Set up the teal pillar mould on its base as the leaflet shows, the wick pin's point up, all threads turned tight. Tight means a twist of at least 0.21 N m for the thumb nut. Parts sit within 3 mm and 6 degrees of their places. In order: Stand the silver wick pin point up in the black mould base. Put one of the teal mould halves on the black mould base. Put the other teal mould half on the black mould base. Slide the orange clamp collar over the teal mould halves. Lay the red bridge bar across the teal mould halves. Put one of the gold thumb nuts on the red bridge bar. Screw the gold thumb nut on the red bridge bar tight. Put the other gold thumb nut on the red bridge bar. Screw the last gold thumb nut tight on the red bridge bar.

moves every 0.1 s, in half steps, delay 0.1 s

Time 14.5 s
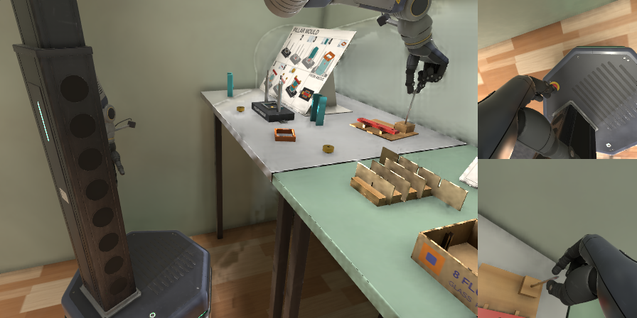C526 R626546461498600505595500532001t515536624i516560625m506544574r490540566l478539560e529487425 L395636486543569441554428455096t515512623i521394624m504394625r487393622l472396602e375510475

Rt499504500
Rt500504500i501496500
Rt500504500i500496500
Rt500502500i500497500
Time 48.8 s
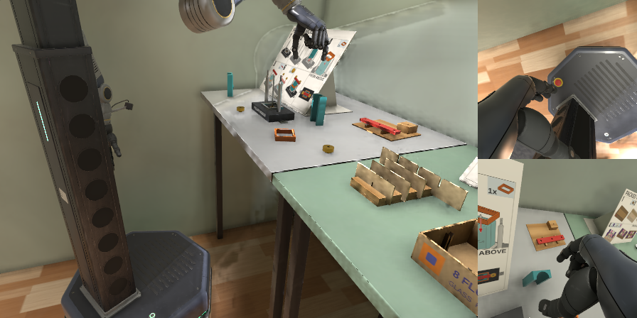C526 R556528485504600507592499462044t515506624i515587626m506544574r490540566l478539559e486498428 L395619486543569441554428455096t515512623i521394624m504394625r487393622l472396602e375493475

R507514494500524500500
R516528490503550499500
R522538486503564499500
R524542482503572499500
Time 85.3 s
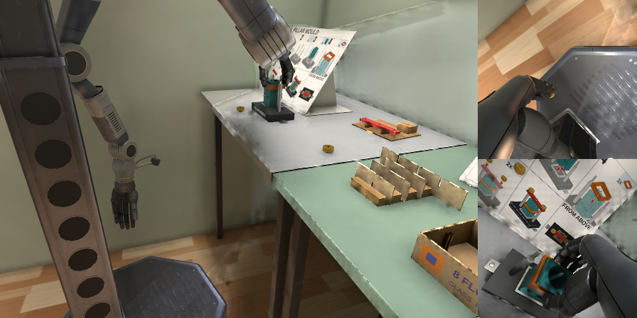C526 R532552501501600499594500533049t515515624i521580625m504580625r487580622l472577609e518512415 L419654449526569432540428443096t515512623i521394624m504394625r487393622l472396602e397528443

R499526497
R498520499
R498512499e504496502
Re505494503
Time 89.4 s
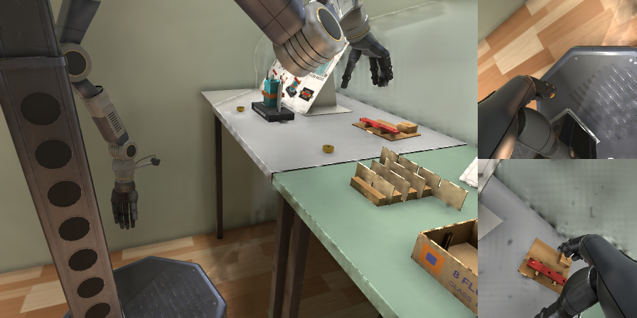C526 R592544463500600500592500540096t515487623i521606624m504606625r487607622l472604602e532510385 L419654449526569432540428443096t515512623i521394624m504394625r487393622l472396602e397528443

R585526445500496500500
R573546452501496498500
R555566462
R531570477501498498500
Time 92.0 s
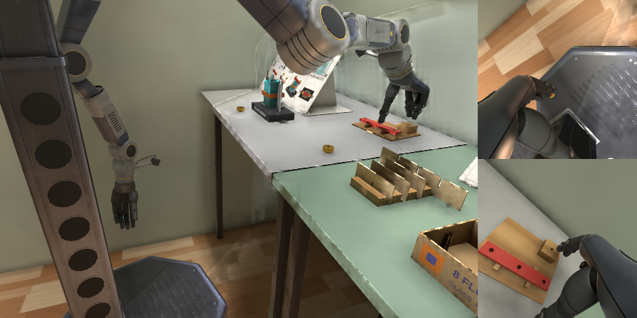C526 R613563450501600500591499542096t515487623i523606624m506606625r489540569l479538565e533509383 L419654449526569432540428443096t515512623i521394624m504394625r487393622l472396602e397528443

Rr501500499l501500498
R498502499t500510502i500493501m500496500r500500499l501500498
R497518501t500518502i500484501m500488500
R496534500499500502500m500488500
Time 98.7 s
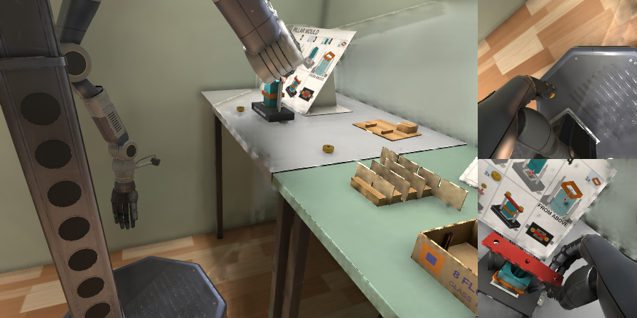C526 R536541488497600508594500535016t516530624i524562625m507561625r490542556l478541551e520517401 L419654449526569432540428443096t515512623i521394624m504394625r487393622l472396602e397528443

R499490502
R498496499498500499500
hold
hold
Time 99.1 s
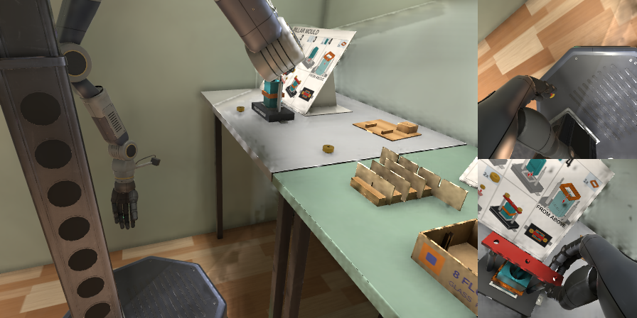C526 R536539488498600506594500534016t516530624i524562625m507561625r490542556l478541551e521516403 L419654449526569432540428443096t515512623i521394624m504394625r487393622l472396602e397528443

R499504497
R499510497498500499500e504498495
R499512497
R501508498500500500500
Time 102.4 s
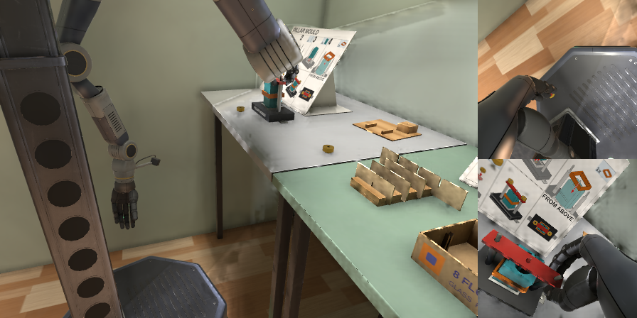C526 R536547488500600501594500534023t516527624i523565625m507564625r490542556l478541551e520517403 L419654449526569432540428443096t515512623i521394624m504394625r487393622l472396602e397528443

Rt500496500i500505500r500499504l500498505
Rr500499507
Rt499500500m499501500
R498500499i500501500r500500504l501500504
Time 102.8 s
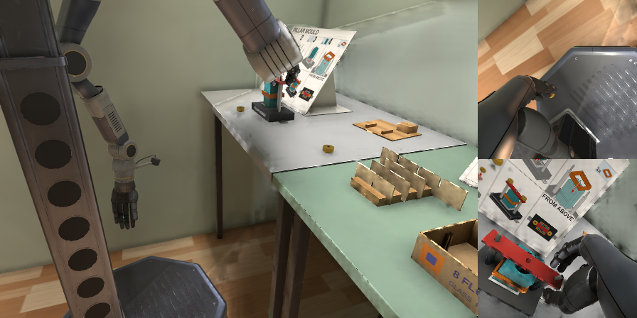C526 R536547488500600501594500534033t516522624i523570625m507570625r490541562l478539555e520517403 L419654449526569432540428443096t515512623i521394624m504394625r487393622l472396602e397528443

Rr500500502l501500504
Rr500500502l501499502
R499498497l500500501
R499494497l500500501
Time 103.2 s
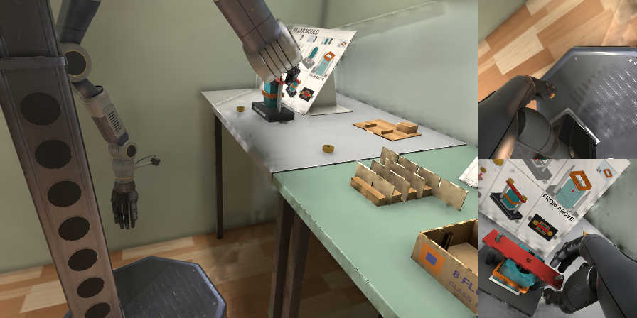C526 R536548489500600501594500534033t515523624i523571625m506570625r490540565l479539559e520517403 L419654449526569432540428443096t515512623i521394624m504394625r487393622l472396602e397528443

R499474497r500500501
R500452496500496500500t500496500i500504500m500505500
R500446480500478500500t500495500i500505500m500506500
R505450460500458500500t500495500e522502448
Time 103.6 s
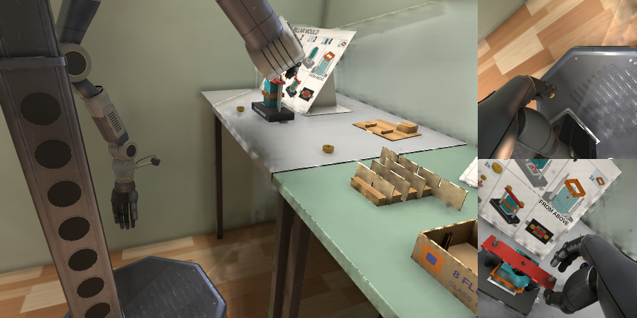C526 R536541488500600501593500538037t515521624i523573625m506573625r490540566l479539560e521516403 L419654449526569432540428443096t515512623i521394624m504394625r487393622l472396602e397528443

R507464443500440500500e519510421
R509478434500428500500i500501500
R507490433499424502500
R506502439498424499500
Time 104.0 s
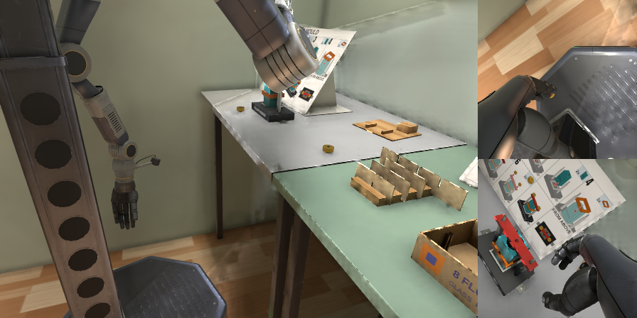C526 R538534475499600501565500576044t515517624i523576625m506576625r490540566l479539560e524518387 L419654449526569432540428443096t515512623i521394624m504394625r487393622l472396602e397528443

R506524450498424499500
R504544462500428500500e491502443
R502550477500444500500
R501548489500462500500
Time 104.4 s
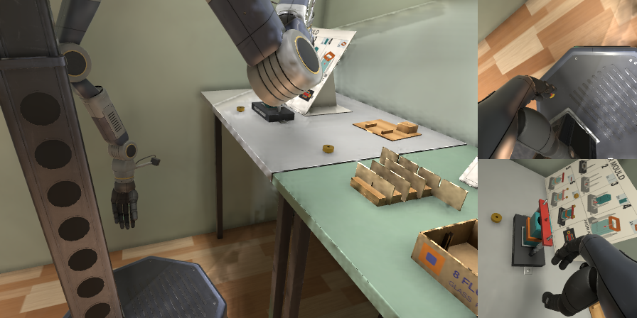C526 R539540465499600500516500599044t515517624i523576625m506576625r490540566l479539560e522520371 L419654449526569432540428443096t515512623i521394624m504394625r487393622l472396602e397528443

R499530497500480500500
hold
hold
hold
hold
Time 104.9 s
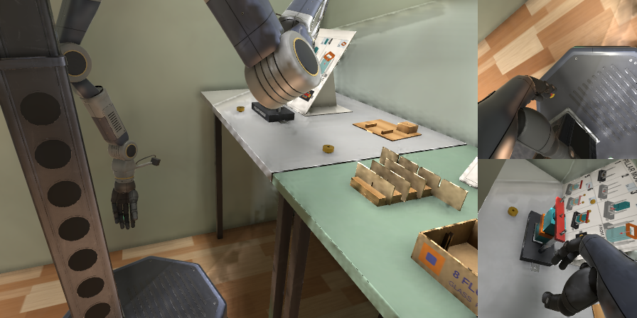C526 R539546465499600500503500600044t515517624i523576625m506576625r490540566l479539560e521520369 L419654449526569432540428443096t515512623i521394624m504394625r487393622l472396602e397528443

R498490499e500490500 L498490499e500490500
R498474499e500474500 L498474499e500474500
R498458499e502460501 L498460499e498460499
R498448499e504456502 L500450500e494454495
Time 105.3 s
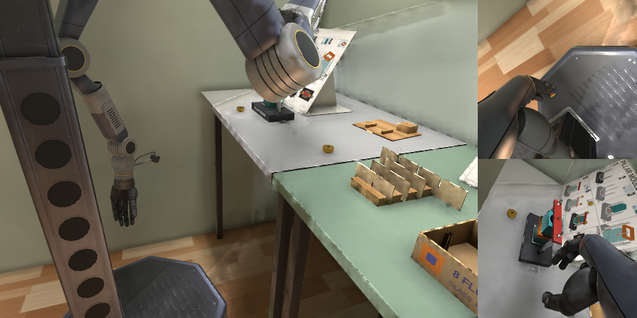C526 R540542465499600500503500600044t515517624i523576625m506576625r490540566l479539560e521518369 L418650449526569432540428443096t515512623i521394624m504394625r487393622l472396602e396526442

R498448499e504456502 L500448500e493454492
R498456499e502458501 L500456500e499458497
R498462499e500460500 L500462500e503462504
R498472499e495464497 L498472499e508466511
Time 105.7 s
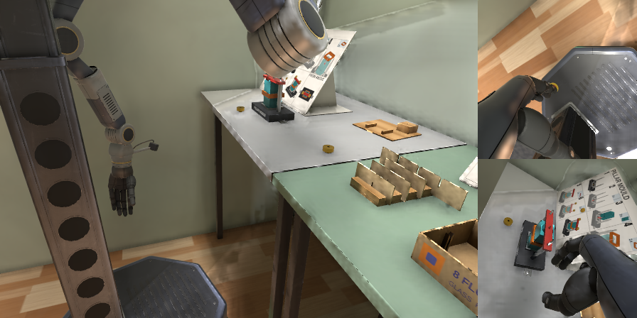C526 R539531465499600500503500600044t515517624i523576625m506576625r490540566l479539560e522508369 L419640449526569432540428443096t515512623i521394624m504394625r487393622l472396602e395516441

R498486499e495478497 Le510482511
L500498500
hold
hold
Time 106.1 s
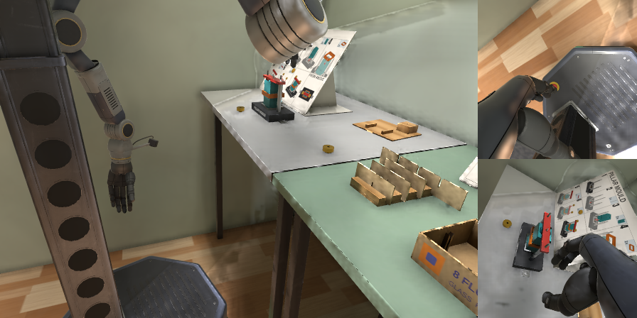C526 R540529465499600500503500600044t515517624i523576625m506576625r490540566l479539560e521503369 L419637449526569432540428443096t515512623i521394624m504394625r487393622l472396602e397511443

hold
hold
B500507500
B500518500
L496500503 B499531500
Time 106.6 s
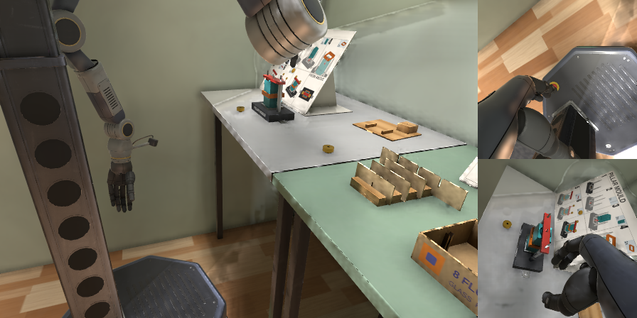C526 R539529466499600501503499600044t515517624i523576625m506576625r490540566l479539560e520503370 L418637450526569432540429443096t515512623i521394624m504394625r487393622l472396602e396511444

B499542500
B499551500
R494498504 B499557500
B499560500
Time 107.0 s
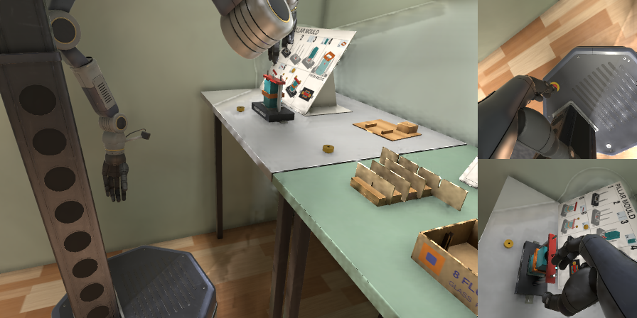C526 R527529483499600500503500600044t515517624i523576625m506576625r490540566l479539560e510503384 L406637467526569432540428443096t515512623i521394624m504394625r487393622l472396602e386511458

B500561499
B500559499
B499554500
B499547500
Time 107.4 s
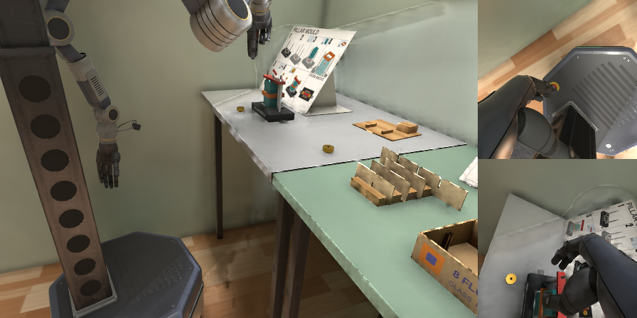C526 R512529505499600500503500600044t515517624i523576625m506576625r490540566l479539560e495503406 L391637489526568432540428443096t515512623i521394624m504394625r487393622l472396602e371511480

B499538500
B500527500
B500514500
hold
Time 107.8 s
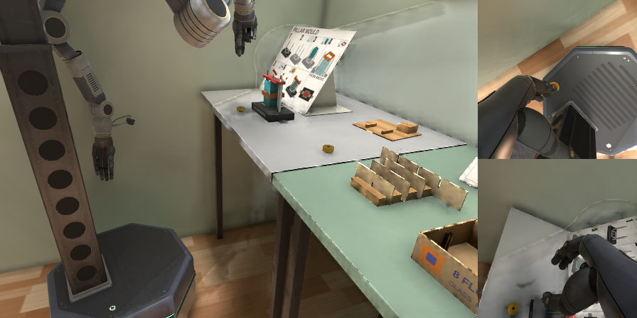C526 R503529517500600500503500600044t515517624i523576625m506576625r490540566l479539560e485503420 L382637501527568432540428443096t515512623i521394624m504394625r487393622l472396602e361511494

hold
hold
hold
hold
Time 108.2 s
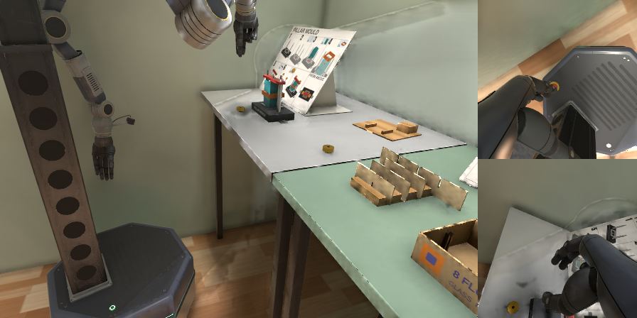C526 R504529516499600500503500600044t515517624i523576625m506576625r490540566l479539560e485503421 L383637501526569432540428443096t515512623i521394624m504394625r487393622l472396602e361511495

hold
hold
hold
hold
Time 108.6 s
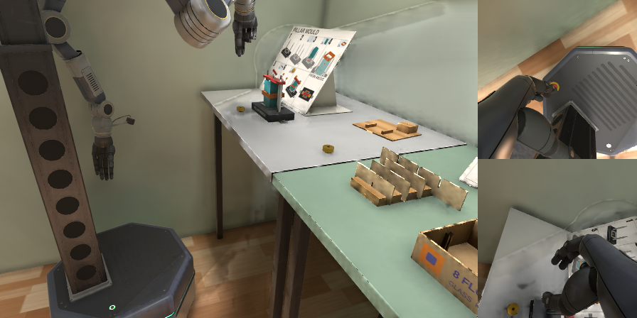C526 R503529517499600500503500600044t515517624i523576625m506576625r490540566l479539560e485503421 L382637501526569432540428443096t515512623i521394624m504394625r487393622l472396602e361511495

R500526491500488500500
R500558482500476500500
R500582476500468500500
R502594472501462498500
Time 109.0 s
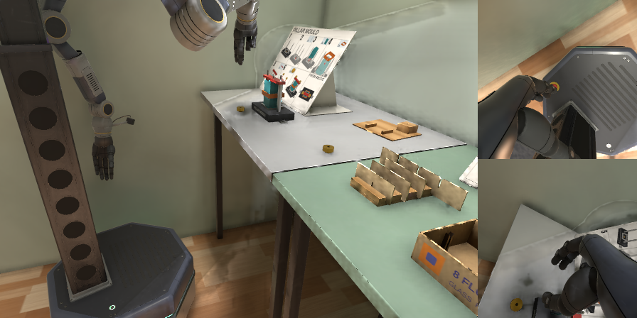C526 R504537514499600500491500600044t515517624i523576625m506576625r490540566l479539560e483504420 L383637501526569432540428443096t515512623i521394624m504394625r487393622l472396602e361511495

R503600470501458498500
R503596470501458498500
R500580476500466500500e507496503
R500558482500476500500
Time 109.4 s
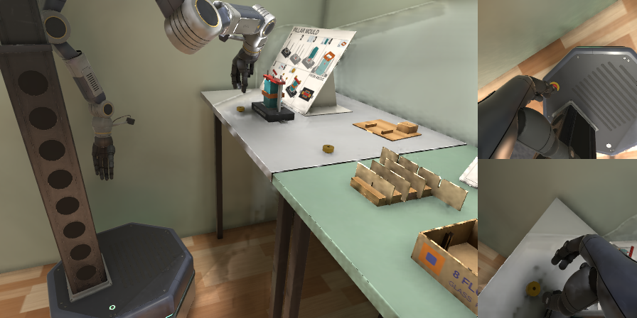C526 R504559508500600500462500592044t515517624i523576625m506576625r490540566l479539560e480506419 L383637501526569432540428443096t515512623i521394624m504394625r487393622l472396602e361511495

R501530489501486498500
hold
hold
R498498499
R498502499
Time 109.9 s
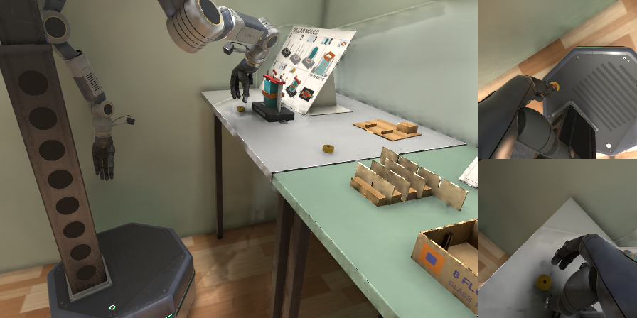C526 R505565507500600501454499589044t515517624i523576625m506576625r490540566l479539560e481505419 L383637501526569432540428443096t515512623i521394624m504394625r487393622l472396602e361511495

R500518500498500499500
R500534500497500501500
R498540499
R498534499
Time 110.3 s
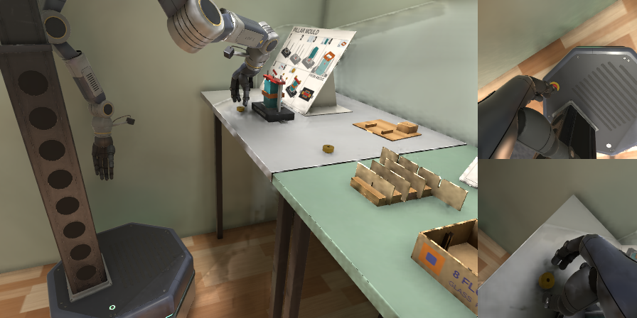C526 R505569506500600499454500589044t515517624i523576625m506576625r490540566l479539560e481506421 L383637501526569432540428443096t515512623i521394624m504394625r487393622l472396602e361511495

R498518499
hold
R498500499
Rt500504500i500496500m500496500
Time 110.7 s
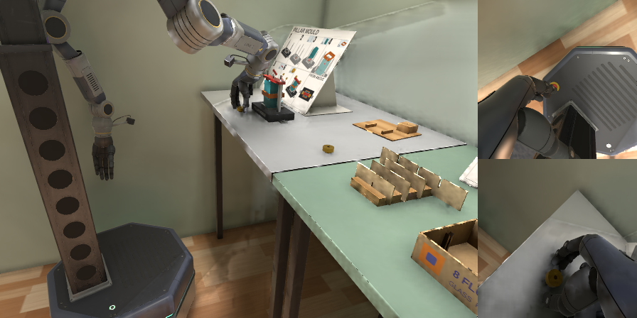C526 R505574506499600499454500589044t515517624i523576625m506576625r490540566l479539560e480506422 L383637501526569432540428443096t515512623i521394624m504394625r487393622l472396602e361511495

Rt500512500i500488500m500488500
Rt500512500i500488500
Rt500511500m500489500
Rt501503499i500498499m500499499r500500499l500500499
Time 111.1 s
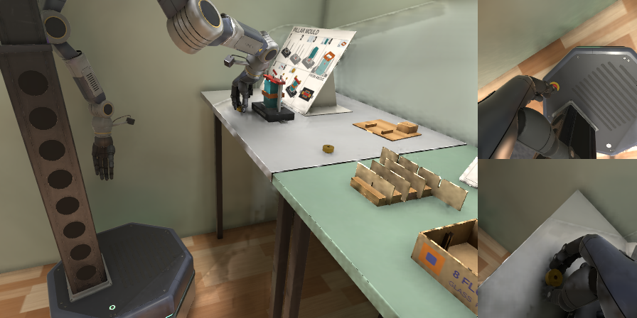C526 R505574506500600499454500589023t515527624i524565626m506566625r490540566l479539560e480506422 L383637501526569432540428443096t515512623i521394624m504394625r487393622l472396602e361511495

Rt501507498i500497499m500498499r500500497l500500498
Rt501508497i499496498m500497498l501500497
Ri499496499r500500497
Rt500508498i499494499m500495499r500500497l501501497
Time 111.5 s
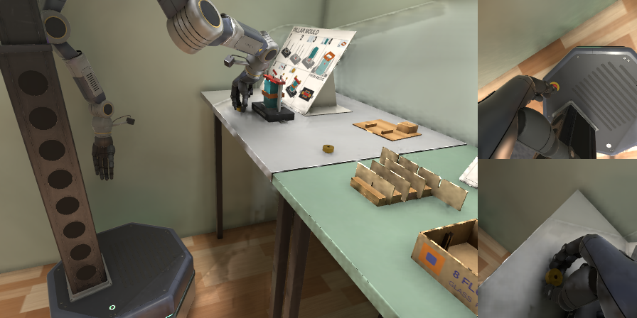C526 R505574506500600499454500589021t515529624i524565625m506565625r490540564l479539557e480506422 L383637501526569432540428443096t515512623i521394624m504394625r487393622l472396602e361511495

Rr500500497
Rr500500497l500500498
R498494499r500500497l500500498
R498476499i500496498m500497498l500500498
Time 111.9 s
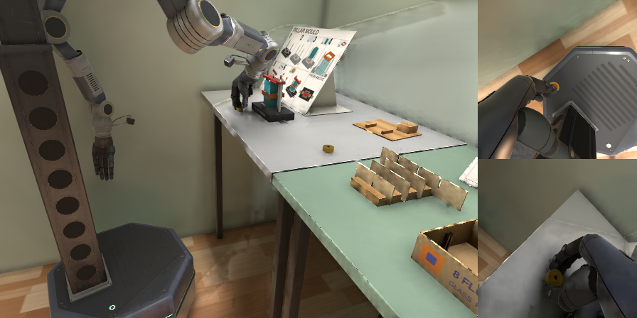C526 R505574506500600499454500589021t515529624i523564625m506565625r490540560l479540555e480506422 L383637501526569432540428443096t515512623i521394624m504394625r487393622l472396602e361511495

R498452499500498500500t501508499i500496499r500501497l500501498
R498428499500492500500t501507499m500497499l500501498e521484488
R501412498500486500500i499497499e534476489
R512406493500480500500m500497499r499501499l500501499e540468494
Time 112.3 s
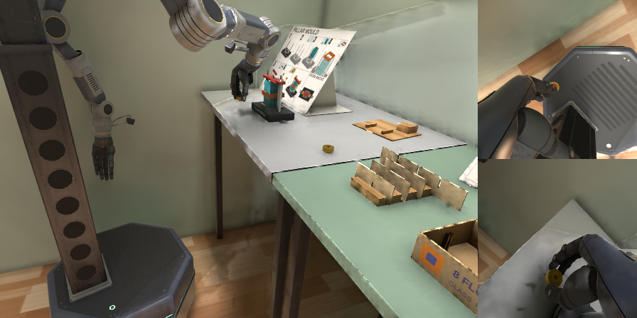C526 R505562506500600499450500587021t515529624i524564625m506565625r490541557l478541552e482505420 L383637501526569432540428443096t515512623i521394624m504394625r487393622l472396602e360511495

R525408483500476500500t501506498r499502499e547462500
R546422473500472500500e552456502
R562438461500468500500r500501500e552450507
R572448454500466500500e552446511
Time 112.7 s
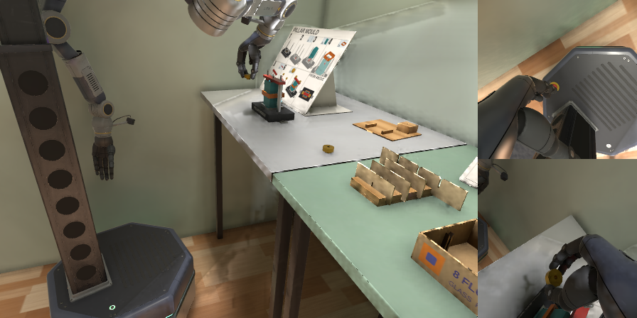C526 R513543502500600500434501575021t515528624i524565625m506565625r490543556l478541551e492497419 L383637501526569432540428443096t515512623i521394624m504394625r487393622l472396602e360511495

R576454451500466500500e550444517
R575458453500468500500e547442522
R571466456500468500500
R550494468500474500500
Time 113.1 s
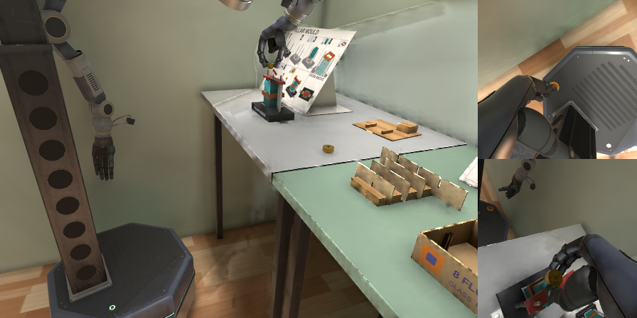C526 R530534491500600500417500556021t515528624i524565625m506565625r490543556l478541551e503484422 L383637501526569432540428443096t515512623i521394624m504394625r487393622l472396602e360511495

R525520483500482500500
R508522493498490499500
hold
hold
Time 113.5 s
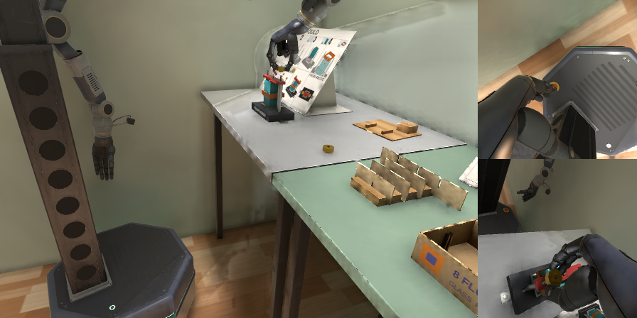C526 R536536488500600500411500546021t515528624i524565625m506565625r490543556l478541551e506479428 L383637501526569432540428443096t515512623i521394624m504394625r487393622l472396602e360511495

hold
hold
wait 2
R496498503
hold
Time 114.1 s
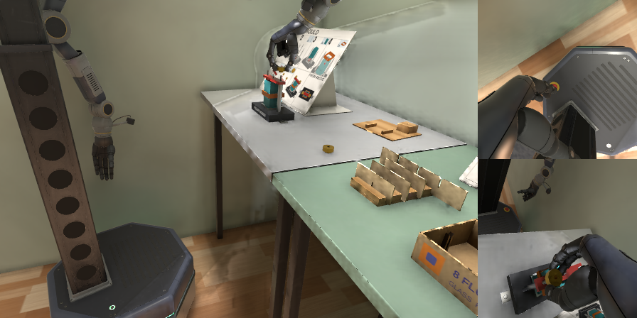C526 R536537488500600500411500546021t515528624i524565625m506565625r490543556l478541551e506479428 L383637501526569432540428443096t515512623i521394624m504394625r487393622l472396602e360511495

hold
hold
R500506500
R500512500
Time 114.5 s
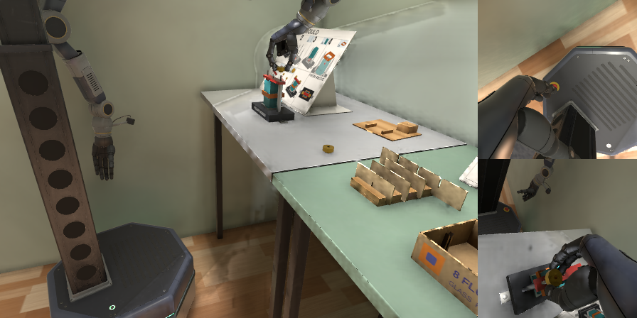C526 R536537488500600500411500546021t515528624i524565625m506565625r490543556l478541551e506479428 L383637501526569432540428443096t515512623i521394624m504394625r487393622l472396602e360511495

R497510501
R497506501
R498506499
R498508499
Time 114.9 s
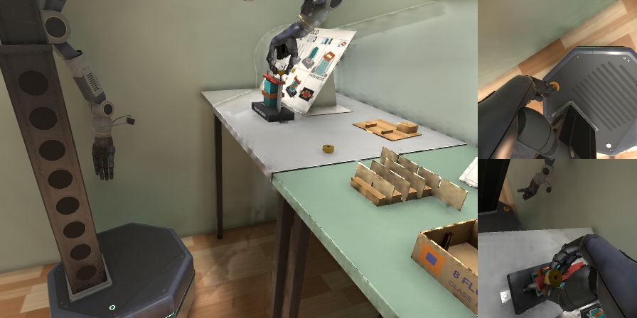C526 R536539488500600500411500546021t515528624i524564625m506565625r490543556l478541551e506480429 L383637501526569432540428443096t515512623i521394624m504394625r487393622l472396602e360511495

R497508501
R497508501
R497510501
R497510501
